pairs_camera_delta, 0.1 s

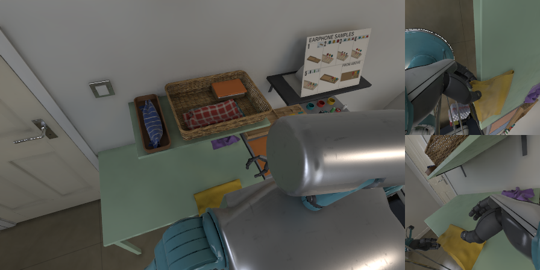R 257 187 1036, -75 66 -2, -61 -67 43, 44, tips 15 18 124, 21 76 126, 4 76 125. L -1 423 1042, 55 -66 51, 15 -52 -84, 23, tips 15 -32 124, 22 -74 127, 4 -65 125. Base. Camera 1095, 6 -58 -81

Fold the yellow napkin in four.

R: position x=+0 y=+0 z=+0 grip=-1 thumb thumb_x=-1 thumb_y=+1 thumb_z=+0 index index_x=+0 index_y=+0 index_z=+0 middle middle_x=+0 middle_y=+0 middle_z=+0 | L: position x=+1 y=+0 z=-4 rotation rx=+0.0 ry=+0.0 rz=+0.1 grip=-2 thumb thumb_x=+0 thumb_y=+4 thumb_z=+1 index index_x=-1 index_y=+11 index_z=-2 middle middle_x=+0 middle_y=-1 middle_z=+1 | base forward=+0 left=+0 turn_left=+0.0
